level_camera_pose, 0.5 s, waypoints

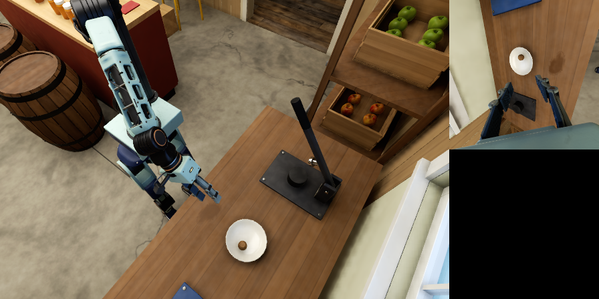R -83 792 288, 47 85 -24, -80 52 29, 60. Camera 1047, -3 86 51, 100 3 0
R479698322547585476420552529060

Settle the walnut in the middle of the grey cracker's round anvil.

R496718312529590468405525482060
